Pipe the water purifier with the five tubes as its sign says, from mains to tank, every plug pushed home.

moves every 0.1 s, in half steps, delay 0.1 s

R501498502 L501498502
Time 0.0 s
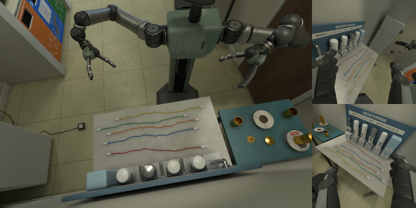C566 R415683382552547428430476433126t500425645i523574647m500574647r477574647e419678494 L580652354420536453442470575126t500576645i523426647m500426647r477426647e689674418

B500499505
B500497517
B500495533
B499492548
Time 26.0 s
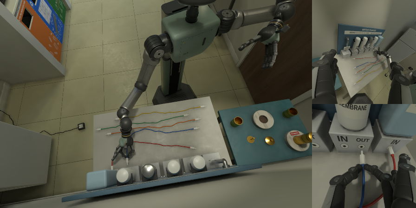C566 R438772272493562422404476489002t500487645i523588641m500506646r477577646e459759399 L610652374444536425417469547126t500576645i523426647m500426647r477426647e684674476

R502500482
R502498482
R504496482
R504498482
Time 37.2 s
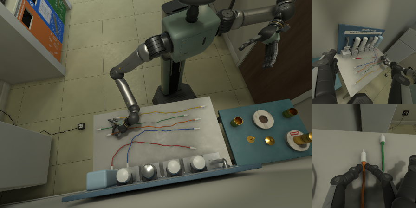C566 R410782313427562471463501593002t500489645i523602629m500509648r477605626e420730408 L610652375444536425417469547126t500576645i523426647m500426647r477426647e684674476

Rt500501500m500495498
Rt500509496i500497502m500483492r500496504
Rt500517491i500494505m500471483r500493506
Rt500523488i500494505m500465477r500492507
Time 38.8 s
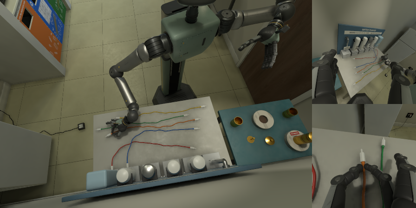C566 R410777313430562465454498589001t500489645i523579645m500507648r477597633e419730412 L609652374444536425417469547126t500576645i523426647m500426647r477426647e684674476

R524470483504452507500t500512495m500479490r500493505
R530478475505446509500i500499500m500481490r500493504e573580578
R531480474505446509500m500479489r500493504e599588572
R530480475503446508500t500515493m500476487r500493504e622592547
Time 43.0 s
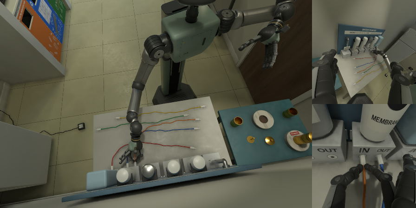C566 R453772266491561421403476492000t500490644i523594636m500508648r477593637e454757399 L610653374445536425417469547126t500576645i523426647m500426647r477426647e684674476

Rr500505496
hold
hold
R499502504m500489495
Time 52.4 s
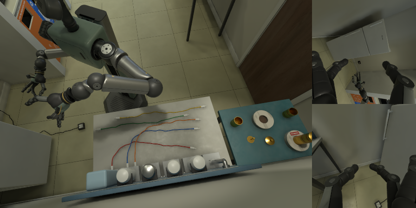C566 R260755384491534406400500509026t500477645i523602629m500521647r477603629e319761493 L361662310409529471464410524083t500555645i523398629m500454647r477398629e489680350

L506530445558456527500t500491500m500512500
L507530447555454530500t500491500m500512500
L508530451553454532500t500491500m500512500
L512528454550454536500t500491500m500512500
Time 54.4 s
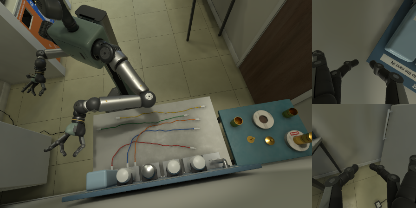C566 R260755384492534406400500509026t500477645i523602629m500521647r477603629e319761493 L389695269491515402587549499026t500523645i523403634m500479647r477403634e479702345

L549530507506460566500e493534511
L549530508506462566500e494544515
L552534510504462568500e498540518
L553530512502462567500e502530518
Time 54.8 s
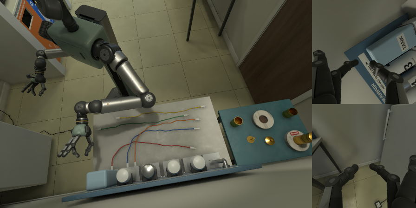C566 R260755384492534406400500509026t500477645i523602629m500521647r477603629e319761493 L400703269512521403549584525026t500523645i523404635m500479647r477404635e478709347

L551528512501464565500i500496497r500496497e505528520
L553526513500464568500e506528523
L553524513499464566500e508526525
L555524513497462566500i500496496r500496496
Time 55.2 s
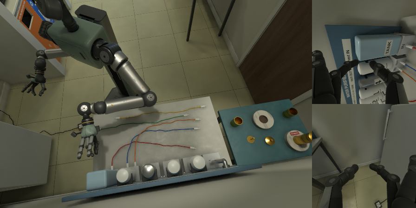C566 R260755384492534406400500509026t500477645i523602629m500521647r477603629e319761493 L412710271524533409493594533026t500523645i523402633m500479647r477402633e480716352

L559524511495460565500i500496497r500496497
L563522512495458565500i500496496r500496496
L568522513492458564500i500497497r500497497
L575526515491456560500
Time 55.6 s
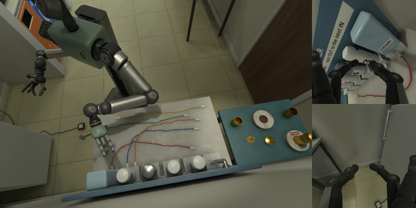C566 R260755384492534406400500509026t500477645i523602629m500521647r477603629e319761493 L426716273531546417440577520026t500523645i523398630m500479647r477398630e482721358

L584528516490454556500
L592532515490452552500
L594536514493456541500
L594542514496460531500
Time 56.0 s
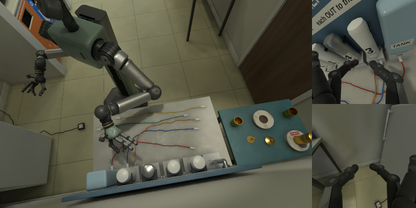C566 R260755384492534406400500509026t500477645i523602629m500521647r477603629e319761493 L445723276537555425412546491026t500523645i523398629m500479647r477398629e486725367

L594544516501462521500
L590546516504466511500
L587548514506470506500
L589550514508470504500
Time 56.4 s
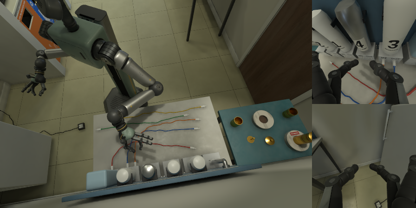C566 R260755384492534406400500509026t500477645i523602629m500521647r477603629e319761492 L465734279547562437412533467026t500523645i523398629m500479647r477398629e489728376

L587550514508472499500
L587550514508474499500
L587550514508474499500
L589550514506472498500
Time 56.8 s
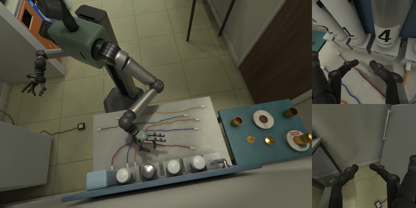C566 R260755384492534406400500509026t500477645i523602629m500521647r477603629e319761492 L485746282557566452420534451026t500523645i523398629m500479647r477398629e490730382

L591548513502468499500
L592544511496466501500
L594540510489462504500
L594536510482456504500
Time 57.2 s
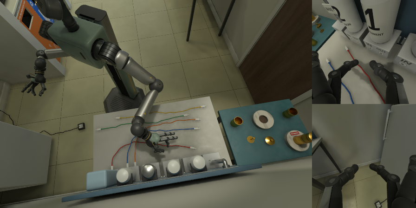C566 R260755384492534406400500509026t500477645i523602629m500521647r477603629e319761492 L506757284567567467434534433026t500523645i523398629m500479647r477398629e489733383

L597534511474450505500
L595530512468448505500
L586526515465448503500
L571518516468454500500
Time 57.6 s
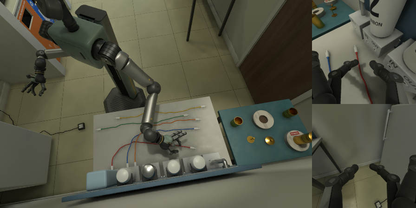C566 R260755384491534406400500509026t500477645i523602629m500521647r477603629e319761492 L527765286573565481463515409026t500523645i523398629m500479647r477398629e485736381

L547512513477468500500
L527504510485480499500
L510500505
L501498504497498499500
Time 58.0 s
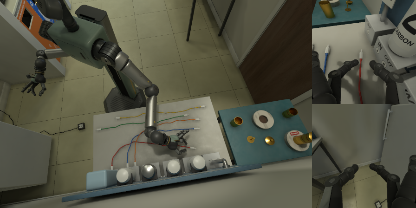C566 R260755384491534406400500509026t500477645i523602629m500521647r477603629e319761492 L537768288577563487483500401026t500523645i523398629m500479647r477398629e481738377

hold
hold
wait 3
L499494503
hold
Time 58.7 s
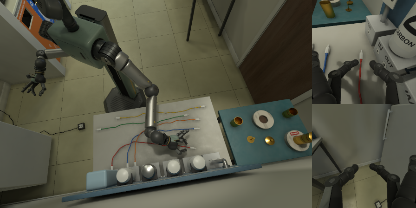C566 R260755384491534406400500509026t500477645i523602629m500521647r477603629e319761492 L537768288577563487484500401026t500523645i523398629m500479647r477398629e481738377

hold
hold
L506510504t500497500m500502500
L515524506500498500500t500495499i500501501m500509498r500501501
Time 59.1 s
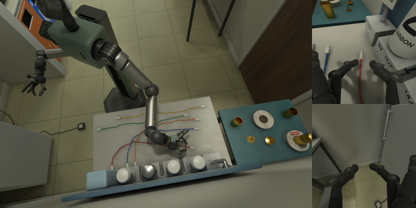C566 R260755384491534406400500509026t500477645i523602629m500521647r477603629e319761492 L537768288577563487484500401026t500523645i523398629m500479647r477398629e482738377

L523538507t500499500i500499500m500502500r500499500
L529548509500498500500t500497499i500500501m500505498r500500501
L524552509500498500500t500500501i500501500m500498501r500501500
L519548506i500501500r500501500
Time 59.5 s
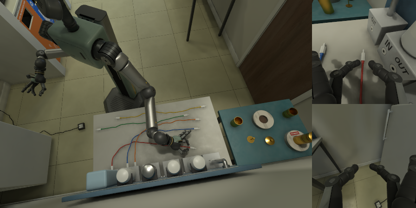C566 R260755384491534406400500509026t500477645i523602629m500521647r477603629e319761492 L542777289577563489485501401018t500519644i523398630m500484646r477398630e476743377

L510538503497498499500i500499499m500497501r500499499
L503528503t500499500m500501500e489508499
L501516504t500495500m500505500e497502503
Lt500494500
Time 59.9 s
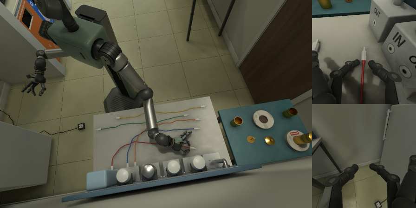C566 R260755384491534406400500509026t500477645i523602629m500521647r477603629e319761492 L544784289577562489485501401019t500520645i523397629m500483647r477396627e472745376

Lm500505500
Lt500494500m500505500
Lt500494500m500505500
Lt500493500m500505500
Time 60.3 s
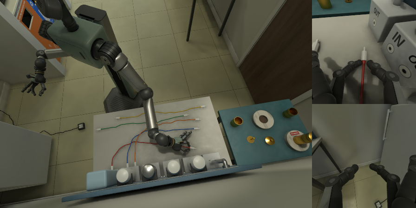C566 R260755385492534406400500509026t500477645i523602629m500521647r477603629e319761492 L544784289577562489485501401009t500515646i523397629m500489647r477396627e472745375

Lt500493499m500506500
Lt500495498m500506498r500502502
Lt500486494i500504504m500519491r500504504
Lt500478489i500506505m500529482r500506505
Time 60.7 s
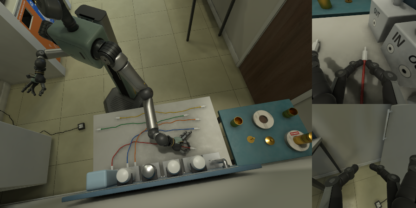C566 R260755385492534406400500509026t500477645i523602629m500521647r477603629e319761492 L544784289577562489485501401004t500513646i523397629m500492647r477396627e472745376

Lt500476488i500506505m500532480
Li500506505r500506505
Li500506505r500506505
Li500507505
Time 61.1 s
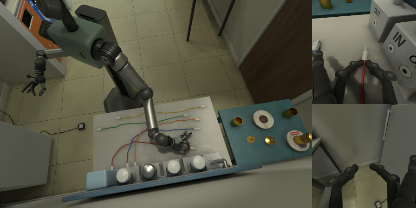C566 R260755385492534406400500509026t500477645i523602629m500521647r477603629e319761492 L544784289577562490486501401002t500512646i523404635m500492647r477397628e472745375

Li500506504
Lr500506505
Li500505503
L499506504i500505503
L499498504i500505503
